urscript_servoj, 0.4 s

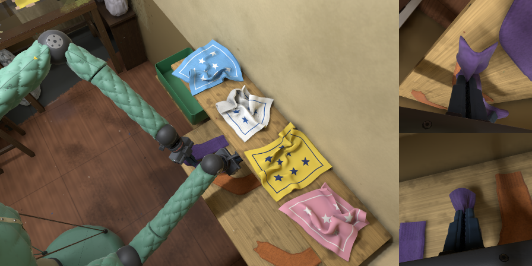R joints 32 -1 -11 84 -3 -71 11, 999 -131 878, 69 0 -72, 1 -100 0, 3. L joints 94 27 -122 97 78 -24 18, 826 -35 880, 28 -51 -81, 87 49 0, 3. Torso joints 751. Base. Camera 624 -423 2079, 23 37 -90, 83 -55 -2
servoj([0.5529, -0.0117, -0.1933, 1.4630, -0.0512, -1.2431, 0.1965]) # right
rq_move(247) # right
servoj([1.6351, 0.4643, -2.1338, 1.6853, 1.3537, -0.4237, 0.3103]) # left
rq_move(248) # left
set_torso([0.751])
set_base([0.000, 0.000, 0.0000])

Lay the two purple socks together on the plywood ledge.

servoj([0.5469, -0.0929, -0.2478, 1.4490, -0.1681, -1.2549, 0.2896]) # right
rq_move(255) # right
servoj([1.6502, 0.5921, -2.1601, 1.7333, 1.4933, -0.4102, 0.0687]) # left
rq_move(255) # left
set_torso([0.749])
set_base([0.000, 0.000, 0.0004])
